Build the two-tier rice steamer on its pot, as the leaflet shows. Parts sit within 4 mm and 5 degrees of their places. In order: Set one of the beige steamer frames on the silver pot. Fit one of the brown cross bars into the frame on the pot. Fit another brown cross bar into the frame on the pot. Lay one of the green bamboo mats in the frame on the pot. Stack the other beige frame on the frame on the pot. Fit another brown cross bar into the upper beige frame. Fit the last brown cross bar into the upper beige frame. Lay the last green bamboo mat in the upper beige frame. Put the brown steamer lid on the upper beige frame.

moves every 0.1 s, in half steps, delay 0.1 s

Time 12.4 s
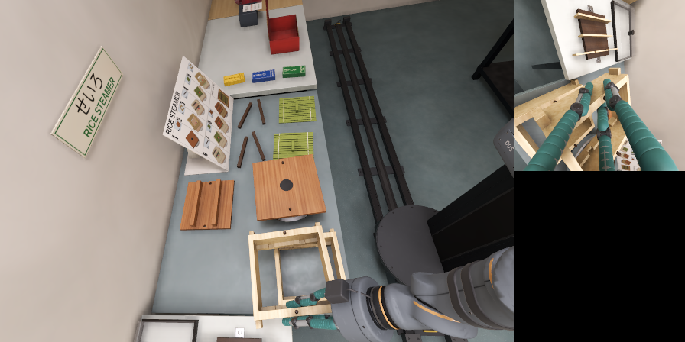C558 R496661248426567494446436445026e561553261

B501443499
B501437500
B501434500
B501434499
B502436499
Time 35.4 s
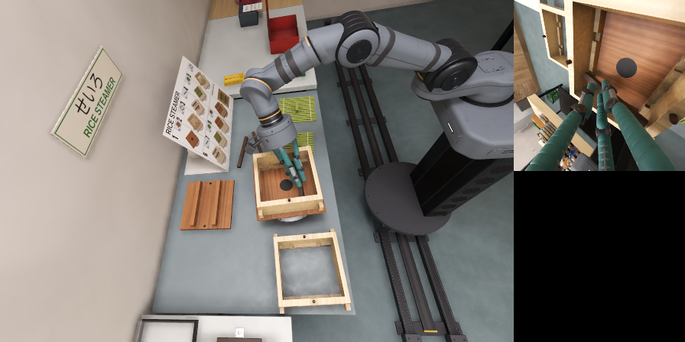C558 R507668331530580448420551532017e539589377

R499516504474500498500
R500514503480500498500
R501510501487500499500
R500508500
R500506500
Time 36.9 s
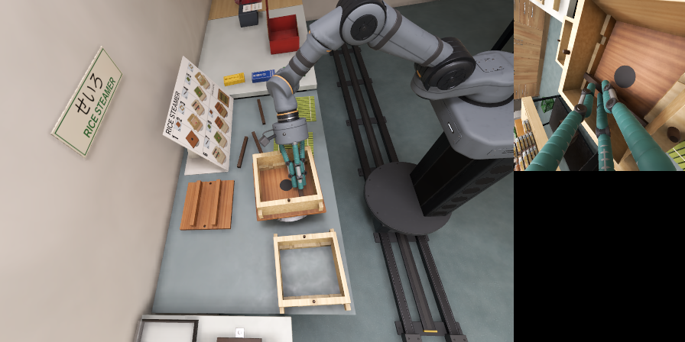C558 R508674332507573432406528521017e545578383

hold
hold
R500500500500500500510
R500500500500500500509
hold
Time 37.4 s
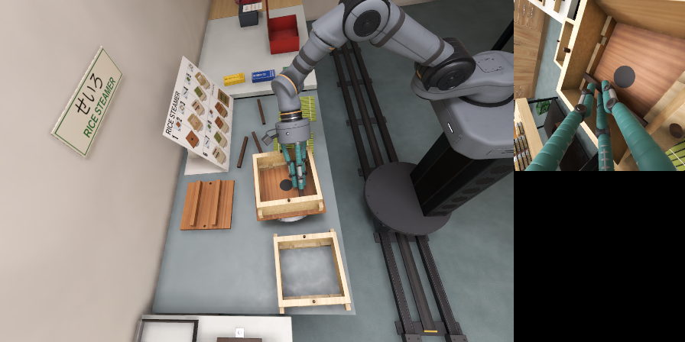C558 R508674332505574432406526521019e546578382

hold
hold
hold
R500486500500500500505
R500468500
R501440501
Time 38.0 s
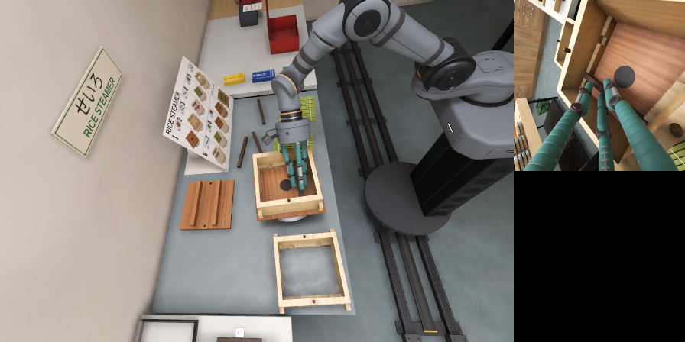C558 R508672332505574433406526521030e547576382

R501418501
R496412504
R492420512500504497500
R480440530500510497500
R466462551499516499500
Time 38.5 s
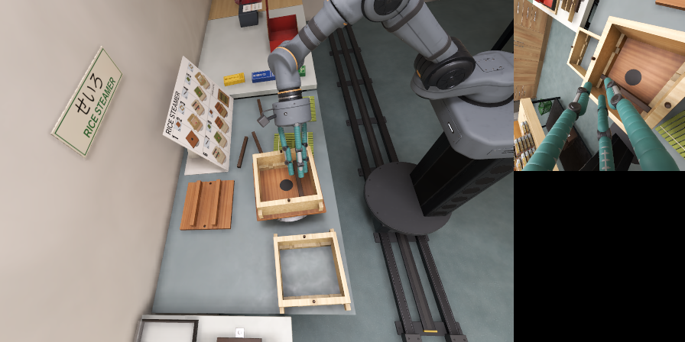C558 R507652334504574433407527524031e555567384

R453484574498522496500
R445496588498528496500
R442502594498530496500
R441504592500530497500
R439508594500530497500
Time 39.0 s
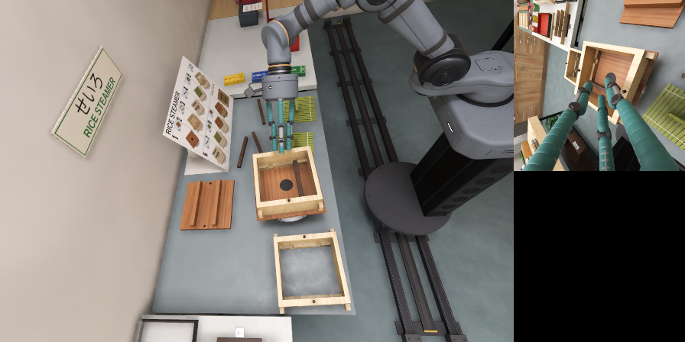C558 R493649355491574433416530544031e553571397

R442516591500530497500
R446538584500528497500
R453560574500526500500
R459578561500522500500
R466590553500518500500
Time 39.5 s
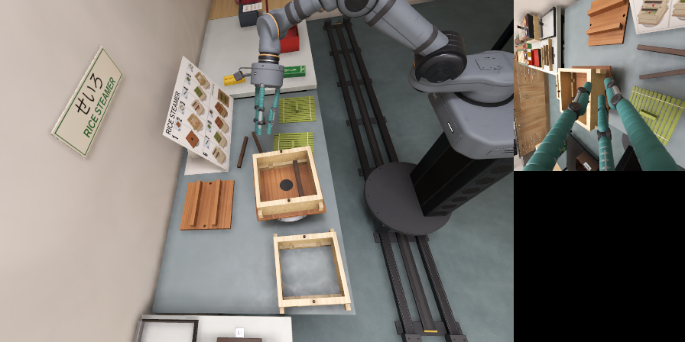C558 R479659377477574437430533563031e547582409

R469596548500516500500
R470596546500516500500
R474586539501514499500
R480572533503512500500
R485552522501508501500
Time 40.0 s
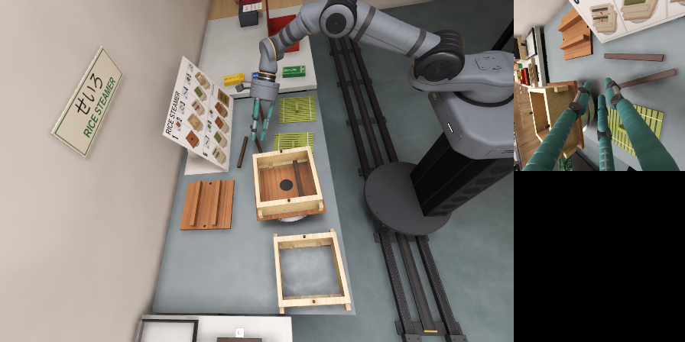C558 R471682389470574440440534572031e541599416

R489532514501506501500
R495514506
hold
hold
hold
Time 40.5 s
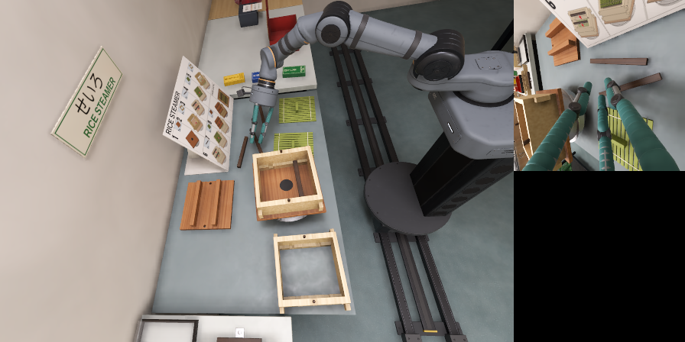C558 R469688392468574441442534574031e540602417

hold
R500506500500500500524
R501510499
R501510499
R501508499
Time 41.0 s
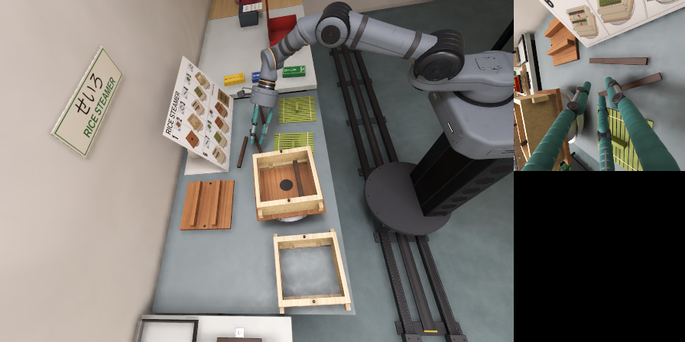C558 R470690392468574441442533574043e540603417

R500506500
R500508500
R500522500
R500536500
R500542500
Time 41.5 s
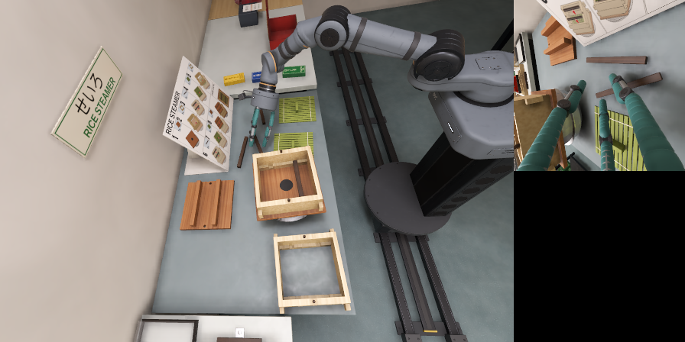C558 R470695391468574441442534574055e539607418

R499536501
R500526500
R500516500
hold
hold
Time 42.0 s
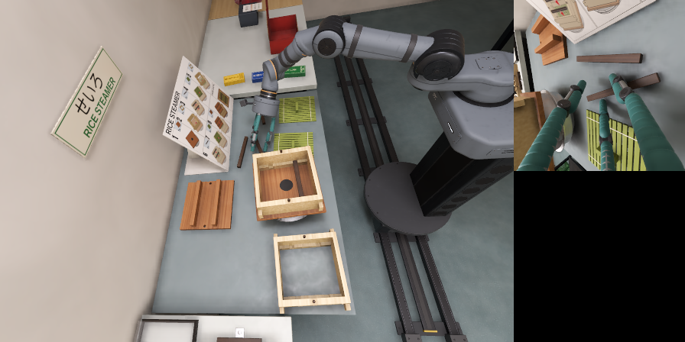C558 R470701392468574441442533574055e538612418

hold
R500504500500500500466
R500506500
R500510500
R499510499
hold
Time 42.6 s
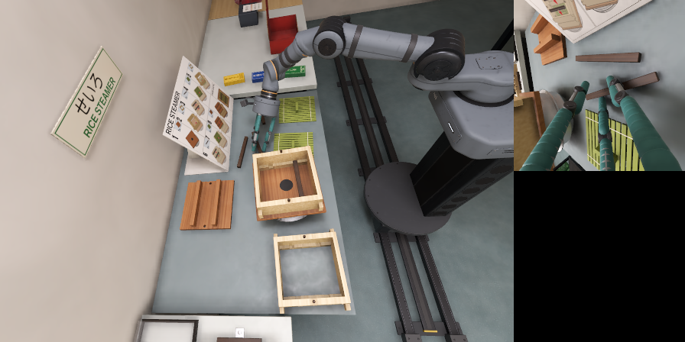C558 R470702392468574441442533574034e538612418

hold
hold
hold
R500500500499500501490
R500500500499500501490
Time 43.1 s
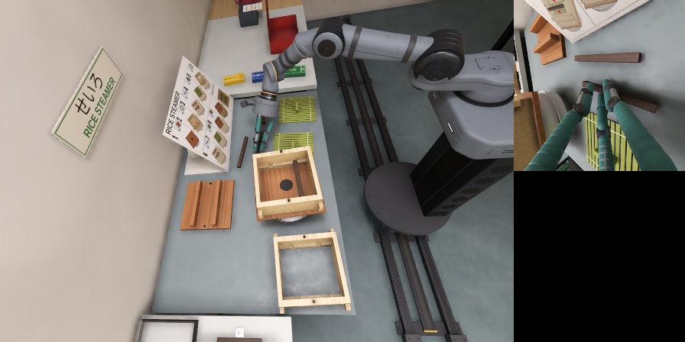C558 R470702392468574441442534574021e538613418

R500500500500502500490
R499500499500502500490
R499500499500500500491
R499500501500500500491
R500498503
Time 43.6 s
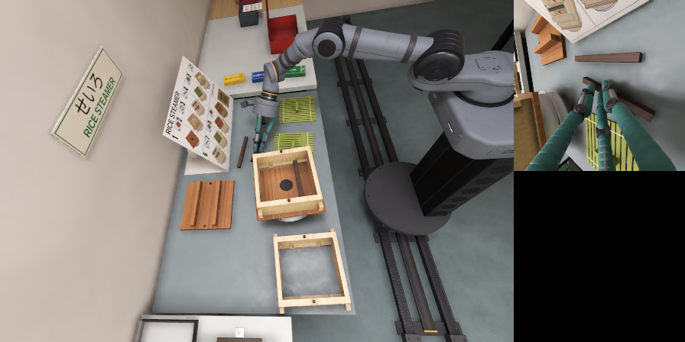C558 R470702391467574441442534574017e538613418

R500486500
R501470499
R503444491503498500500
R504422487503496500500
R507404481503494503500
